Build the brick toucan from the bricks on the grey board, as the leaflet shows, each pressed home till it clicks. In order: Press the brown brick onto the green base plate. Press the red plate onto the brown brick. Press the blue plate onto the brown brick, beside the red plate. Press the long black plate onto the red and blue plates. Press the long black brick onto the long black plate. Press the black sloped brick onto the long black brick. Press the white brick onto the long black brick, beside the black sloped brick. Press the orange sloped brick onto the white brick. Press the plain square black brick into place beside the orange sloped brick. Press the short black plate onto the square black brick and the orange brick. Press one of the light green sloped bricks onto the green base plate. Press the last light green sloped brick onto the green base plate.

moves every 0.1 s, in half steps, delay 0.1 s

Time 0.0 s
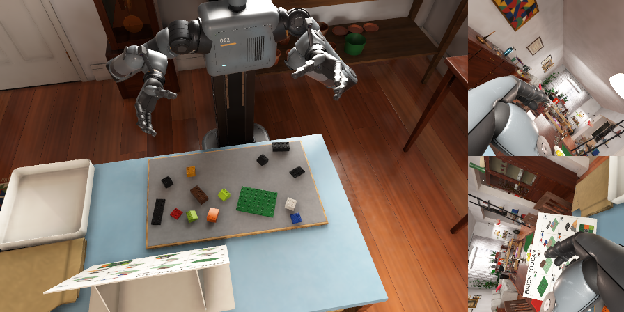C553 R443670418563485424434542438096t517487622i529606624m506607625r482607621e379714523 L551652425445496416417510554096t517513622i529394624m506393625r482393621e602726513

hold
B502500495
B508500484
B517500466
R497502495 L497502493 B524499450
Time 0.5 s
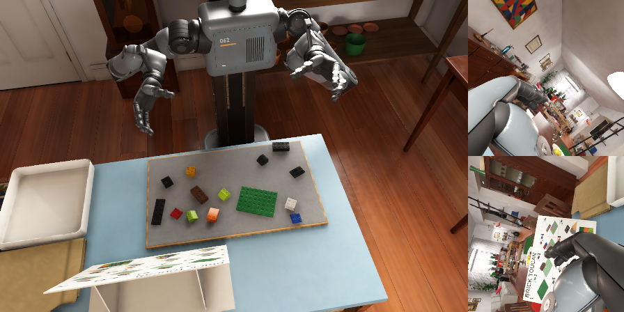C553 R440669418560485422432542440096t517487622i529606624m506607625r482607621e379714524 L548651422443495418418510556096t517513622i529394623m506393625r482393621e602726510

R496504495 B530498438
B534498431
B535498431
L498500501 B534498432
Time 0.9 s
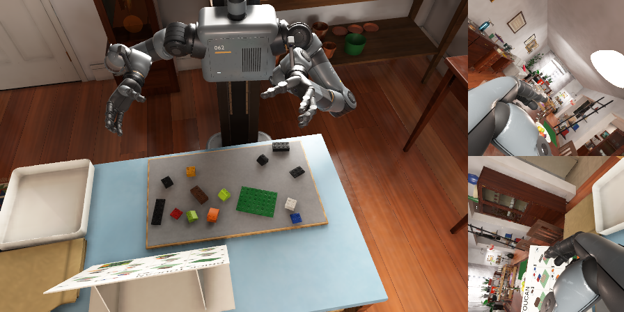C553 R417670417545485412422542453096t517487622i529606624m506607625r482607621e377714533 L524652401429496430430510571096t517513622i529394623m506393625r482393621e594726480

B531498436
B527498446
L502498504 B521499459
R501498502 B513499476
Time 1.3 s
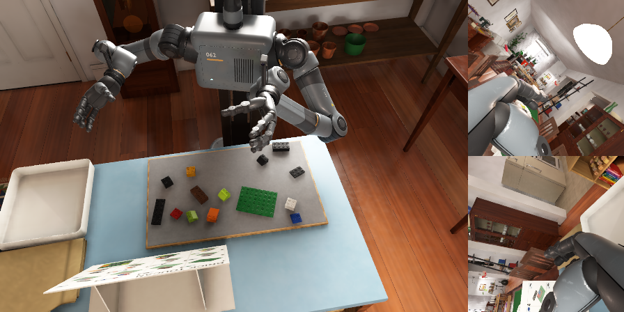C553 R394670421528485405415542468096t517487622i529606623m506607625r482607621e377714542 L497652385417496444444510582096t517513622i529394623m506393625r482393621e579726449

L506498504 B505499492
R505496502 L507496506
hold
hold
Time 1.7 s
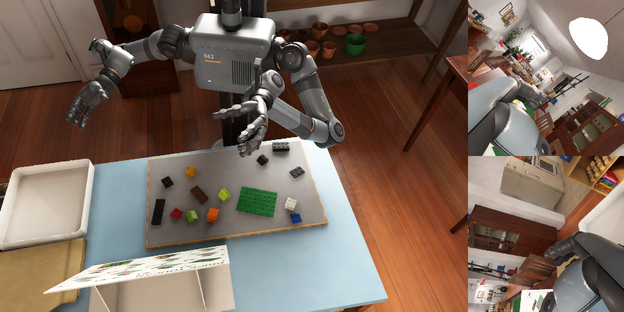C553 R392670422526485405414542470096t517487622i529606623m506607625r482607621e377714544 L493652384416495446446510584096t517513622i529394623m506393625r482393621e576726442

hold
L499502498
hold
hold
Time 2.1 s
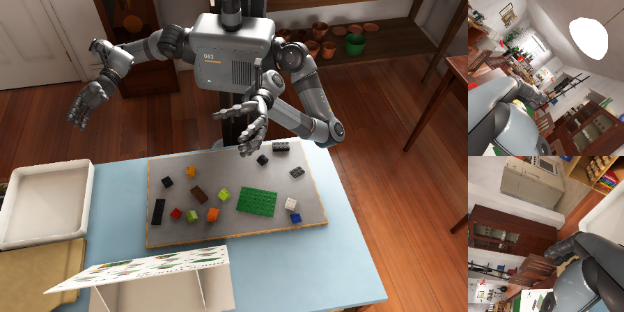C553 R392670421526485405414542470096t517487622i529606623m506607625r482607621e377714544 L493652384416496446446510584096t517513622i529394623m506393625r482393621e576726443

hold
B500500500
Lm500502500
Lm500519499r501511502
Lm500544486r504542495
Li500501500m500556464r505563468
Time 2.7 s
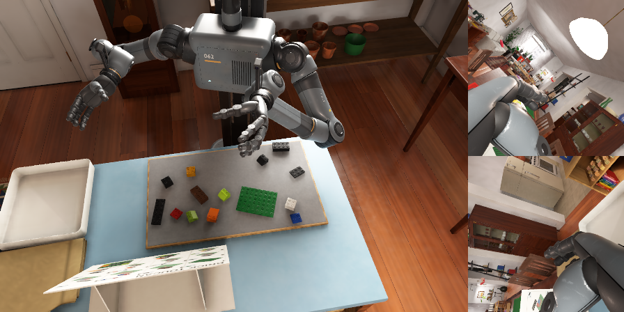C553 R392670421526485405414542470096t517487622i529606623m506607625r482607621e377714544 L493652384416496446446510584096t517513622i529394623m506398625r482395621e576726443

Lm500542457r504552450
Lm500519468r501525456
Lm500505486
Lm500502493r500501493
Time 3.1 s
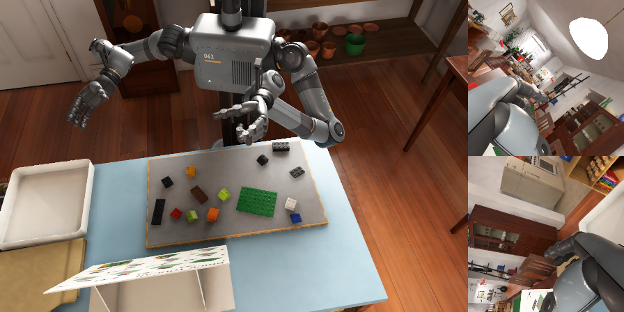C553 R392670421526485405414542470096t517487622i529606623m506607625r482607621e377714544 L493652384416496446446510584071t517513622i529395624m506455583r487460577e576726443

Li500501501m500500495r500500495
L497506499499502498500t500494502i499511502r500499496
L495518498500504496500t500489502i498517502m500500499
L490538498502510490500t500488501i499514500
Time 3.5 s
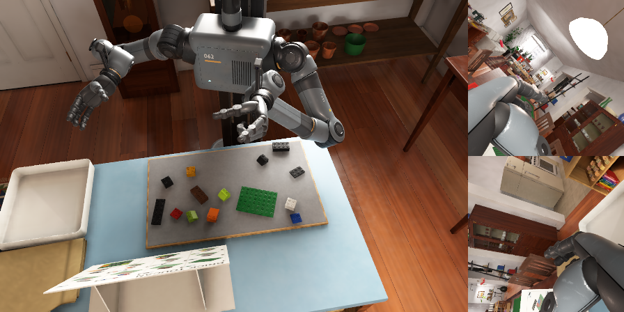C553 R392670421526485405414542470096t517487622i529606623m506607625r482607621e377714544 L493652384416496447447511584068t517512622i529398625m506456575r487460568e576726443

L483556497502516486500t500488500i499509499
L476574496501520482500t500490500i499509500e539508537
L473588495501524478500t500488500i499512500
L474586497502526475500t500487500i500505500
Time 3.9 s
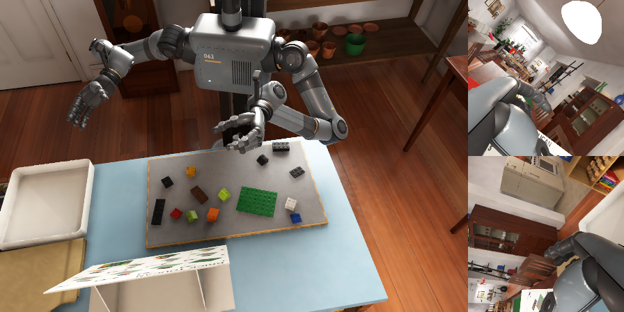C553 R392670421526485405414542470096t517487622i529606623m506607625r482607621e377714544 L489664383410505456457515589045t517497624i527415625m506456575r487460567e582728449

L475582498503526474500t500489500i500505500
L478574501503526474500t500498500i500505500m500500499r500500499e549464515
L480568505503526474500t501489499i499518497m500500497r500500497
L481566507503526472500t499500500i500501500m500499500r500501500
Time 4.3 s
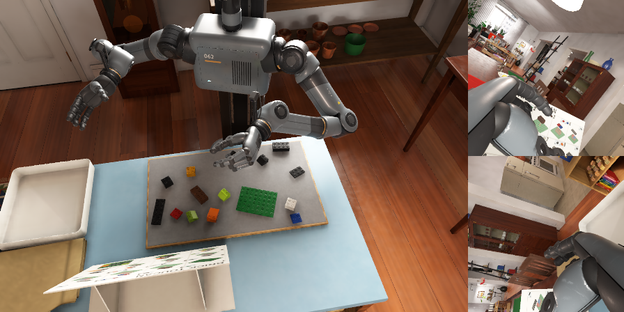C553 R392670421526485405414542470096t517487622i529606623m506607625r482607621e377714544 L484682384406523474478519596028t517485624i526423625m506456575r487459567e591725454

L481564507501528473500t500494499i500504499m500500501r500501500
L481562507502528475500t500503500i501492501r500500501
L481562507503526474500t500502500
L481564507503526474500
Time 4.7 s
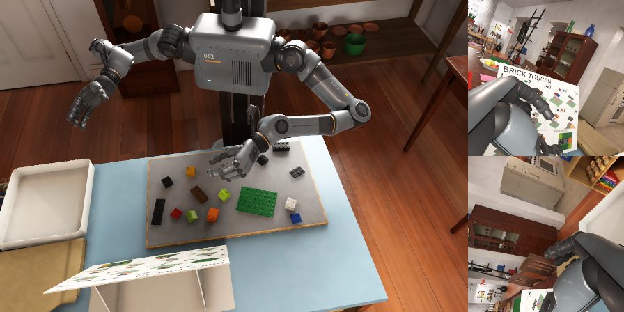C553 R392670421526485405414542470096t517487622i529606623m506607625r482607621e377714544 L479697386409541493502520598021t517480623i526429624m506456575r487460566e598714453

L482562508503526472500e509430472
L482560508501526473500e503426468
L485556509502528475500e496432469
L485552509503528474500
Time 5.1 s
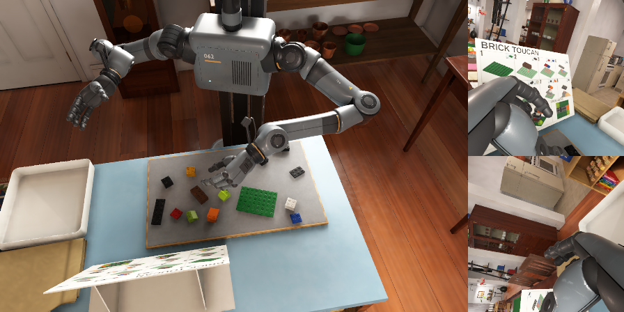C553 R392670421526485405414542470096t517487622i529606623m506607625r482607621e377714544 L475711389419557511524516596026t517483623i526425625m506456575r487460566e600700448

L484548512503528474500
L486546513502526475500
L485546516502526475500
L485544516502526475500
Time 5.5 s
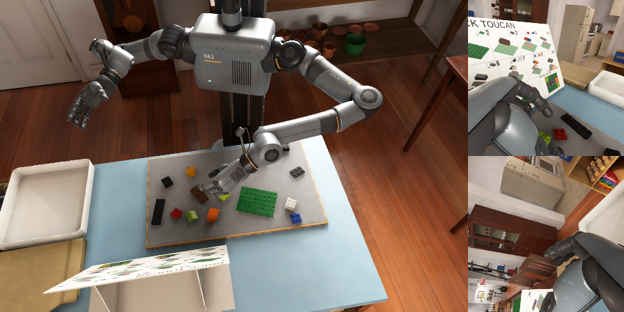C553 R392670421526485405414542470096t517487622i529606623m506607625r482607621e377714544 L472723392435571527546508588026t517483623i526425625m506456575r487460566e597689441

L485544516502526475500
L485542516502524475500
L486538513501520478500
L489530510501516482500
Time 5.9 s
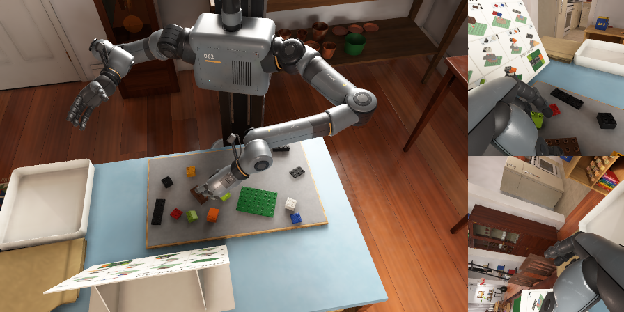C553 R392670421526485405414542470096t517487622i529606623m506607625r482607621e377714544 L470733395455580539562497578026t517483623i526425625m506456575r487460566e590687434

L494518507501510488500
L497508504499504494500
hold
hold
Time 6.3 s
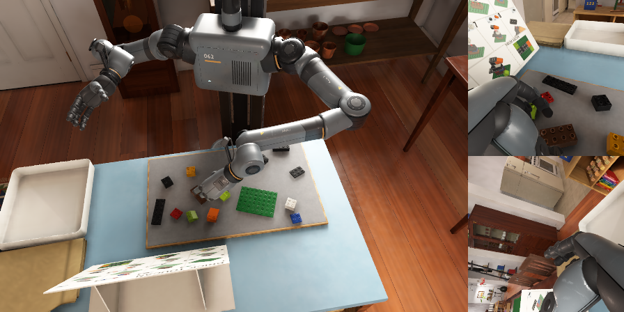C553 R392670421526485405414542470096t517487622i529606623m506607625r482607621e377714544 L469738397466584543568491573026t517483623i526425625m506456575r487460566e585688431

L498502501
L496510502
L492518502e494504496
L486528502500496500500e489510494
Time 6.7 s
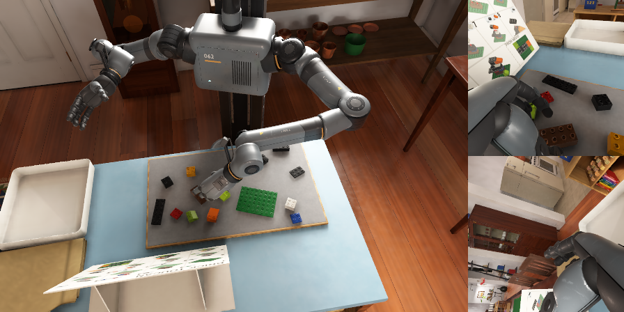C553 R392670421526485405414542470096t517487622i529606623m506607625r482607621e377714544 L468739397466584542568491573026t517483623i526425625m506456575r487460566e585688431

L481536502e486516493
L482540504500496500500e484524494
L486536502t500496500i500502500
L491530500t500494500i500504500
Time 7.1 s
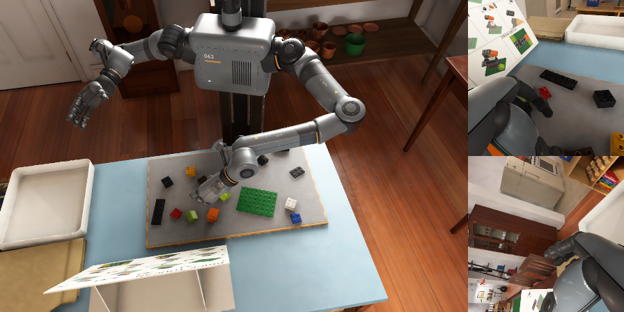C553 R392670421526485405414542470096t517487622i529606623m506607625r482607621e377714544 L465746398465584542566491574026t517483623i526425625m506456575r487460566e582692430

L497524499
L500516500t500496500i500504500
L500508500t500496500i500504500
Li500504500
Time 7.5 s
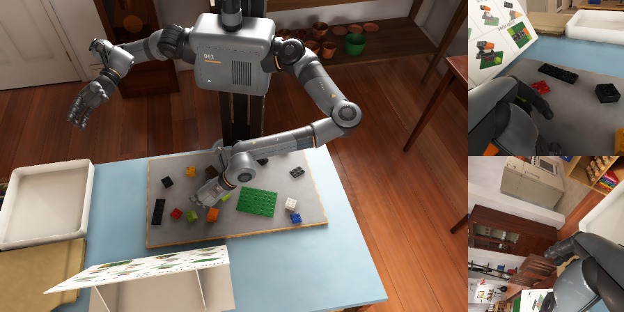C553 R392670421526485405414542470096t517487622i529606623m506607625r482607621e377714544 L464751398465584541566491575018t517477623i526429625m506456575r487460566e580695429

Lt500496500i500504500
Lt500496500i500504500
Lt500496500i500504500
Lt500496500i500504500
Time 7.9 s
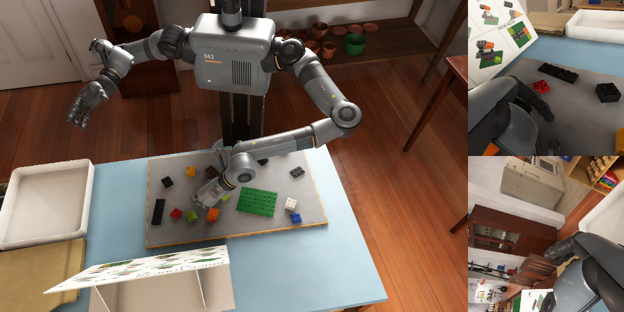C553 R392670421526485405414542470096t517487622i529606623m506607625r482607621e377714544 L463752398465584541566491575011t517473624i525434625m506456575r487460566e580695429

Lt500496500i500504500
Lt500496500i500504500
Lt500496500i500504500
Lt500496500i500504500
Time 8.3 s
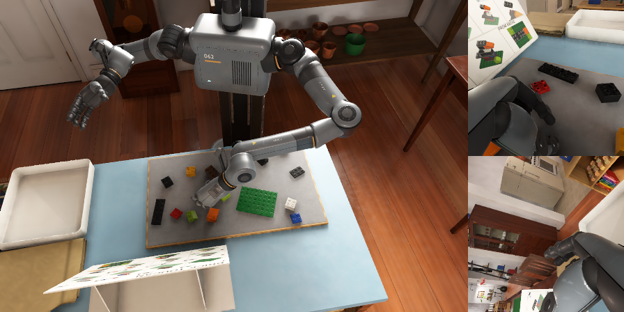C553 R392670421526485405414542470096t517487622i529606623m506607625r482607621e377714544 L463751398465584541566491575004t517468624i525439625m506456575r487460566e580695429

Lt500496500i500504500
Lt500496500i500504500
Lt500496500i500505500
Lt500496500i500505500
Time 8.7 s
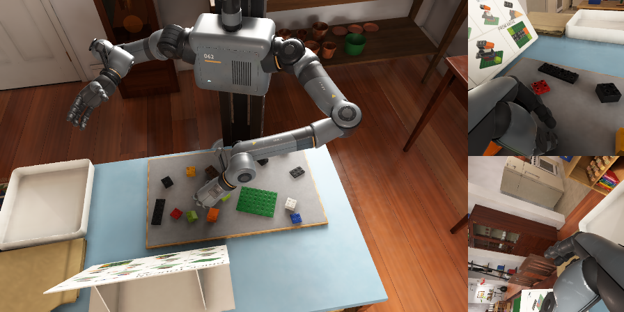C553 R392670421526485405414542470096t517487622i529606623m506607625r482607621e377714544 L464751398465584541566491575000t517464624i524443625m506456575r487460566e580695429

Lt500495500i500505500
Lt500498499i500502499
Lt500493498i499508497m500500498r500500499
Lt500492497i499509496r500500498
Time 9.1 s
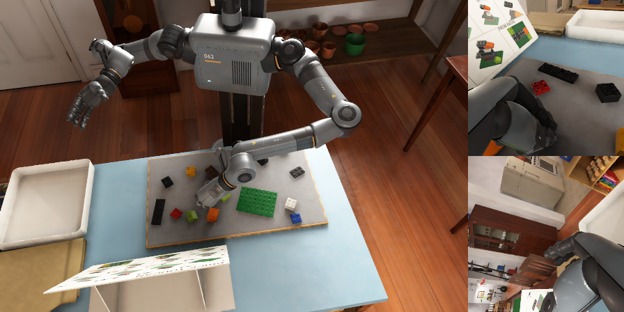C553 R392670421526485405414542470096t517487622i529606623m506607625r482607621e377714544 L464751398465584541566491575000t517460624i524448625m506456575r487460566e580695429

L500494500t500501500i500499500r500500499
L500484500t501516501i502484501m500500501r500500501
L501474502t501523501i502479501r500500502
L503468501t500521500i502479500
